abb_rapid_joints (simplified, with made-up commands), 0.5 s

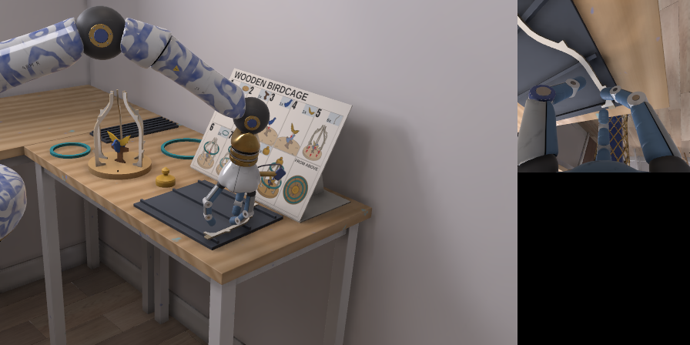R joints 24 62 -5 64 14 61 106, 590 -229 849, -2 16 -99, -77 -63 -9, 41, tips 0 -38 147, 3 2 143, -38 22 147. Torso joints 566. Base. Camera -170 -1206 1478, 60 70 -38, 78 -63 6
MoveAbsJ [24.2,61.8,-5.0,63.7,14.2,60.5,106.0], v10, fine, tool0;
g_MoveTo 40.8;
Set_thumb [0.0,-38.0,147.0];
Set_index [2.8,1.6,142.9];
Set_middle [-38.2,22.0,146.9];
Set_torso [566.2];
Set_base [0.0,0.0,0.0];

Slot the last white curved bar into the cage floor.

MoveAbsJ [23.7,66.0,-4.9,60.4,14.6,59.5,106.4], v60, fine, tool0;
g_MoveTo 41.4;
Set_thumb [0.0,-38.1,146.9];
Set_index [2.5,1.3,143.0];
Set_middle [-38.6,22.1,146.9];
Set_base [-0.2,0.0,0.0];
